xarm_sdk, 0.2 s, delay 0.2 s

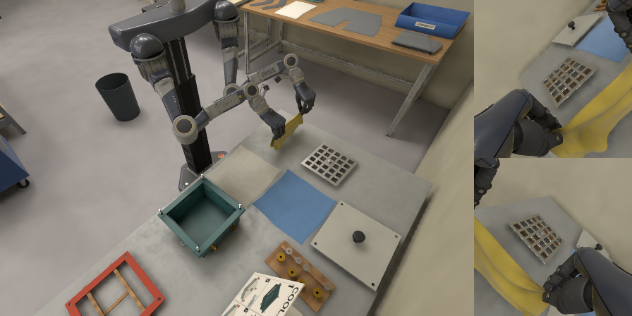R 531 47 132, 9 2 -100, 97 23 10, 0, tips 15 38 126, 21 53 126, 4 50 126, -13 47 121, -28 49 109. L 530 248 133, 9 -3 -100, -97 22 -10, 0, tips 14 -39 125, 20 -53 126, 4 -51 125, -13 -47 122, -28 -49 109. Base. Camera 976 -631 916, -47 44 -76, 73 68 -5
right.set_servo_cartesian([531.5, 46.5, 132.1, 174.5, 0.0, 103.3])
right.set_gripper_position(0)
right.move_thumb(15.2, 38.4, 125.5)
right.move_index(20.6, 52.6, 126.3)
right.move_middle(4.5, 50.1, 125.9)
right.move_ring(-12.9, 46.8, 121.2)
right.move_little(-27.9, 49.2, 109.3)
left.set_servo_cartesian([529.7, 247.6, 132.5, -174.4, -0.4, -102.9])
left.set_gripper_position(0)
left.move_thumb(14.2, -38.9, 125.2)
left.move_index(20.2, -52.6, 126.3)
left.move_middle(3.7, -51.1, 125.4)
left.move_ring(-12.6, -46.7, 121.7)
left.move_little(-27.8, -49.0, 109.3)
base.move(0.0, 0.0, 0.0)

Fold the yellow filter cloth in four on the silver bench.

right.set_servo_cartesian([571.9, 46.2, 148.3, 172.6, -0.2, 103.3])
right.set_gripper_position(2)
right.move_thumb(17.9, 64.3, 115.2)
right.move_index(19.5, 37.0, 120.1)
right.move_middle(4.8, 43.8, 122.7)
right.move_ring(-12.9, 46.6, 121.1)
right.move_little(-27.7, 49.7, 109.3)
left.set_servo_cartesian([571.0, 248.9, 148.4, -172.3, 0.1, -102.9])
left.move_thumb(17.7, -64.5, 114.5)
left.move_index(19.2, -37.2, 120.1)
left.move_middle(4.4, -44.7, 122.1)
left.move_ring(-12.6, -46.6, 121.7)
left.move_little(-27.8, -49.5, 109.2)
base.move(-0.1, -0.2, 0.0)
